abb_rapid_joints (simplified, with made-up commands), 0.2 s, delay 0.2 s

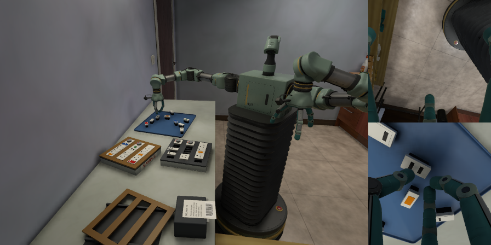R joints 81 95 -87 76 -120 102 -86, 292 -704 67, 0 0 -100, -82 -57 0, 17, tips 0 -32 147, 8 4 147, -8 5 147. L joints 117 58 -82 120 -114 139 -75, 356 278 295, 0 0 -100, 0 -100 0, 142, tips 0 82 147, 71 -41 147, -71 -41 147. Torso joints 323. Base. Camera 1161 496 658, -62 -65 -43, -72 70 -1
T_ROB_R: MoveAbsJ [81.1,95.0,-86.6,75.9,-119.9,102.3,-86.0], v10, fine, tool0;
T_ROB_R: g_MoveTo 17.4;
T_ROB_R: Set_thumb [0.0,-31.8,147.4];
T_ROB_R: Set_index [7.7,4.3,146.8];
T_ROB_R: Set_middle [-8.3,4.6,146.9];
T_ROB_L: MoveAbsJ [117.0,58.0,-81.7,120.5,-113.8,139.0,-74.7], v10, fine, tool0;
T_ROB_L: g_MoveTo 142.1;
T_ROB_L: Set_thumb [0.0,82.0,146.6];
T_ROB_L: Set_index [71.1,-41.1,146.5];
T_ROB_L: Set_middle [-71.1,-41.0,146.5];
Set_torso [323.0];
Set_base [0.0,0.0,0.0];

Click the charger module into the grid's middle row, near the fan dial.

T_ROB_R: g_MoveTo 37.9;
T_ROB_R: Set_thumb [0.0,-58.5,147.3];
T_ROB_R: Set_index [9.7,6.2,146.9];
T_ROB_R: Set_middle [-9.7,5.9,147.0];
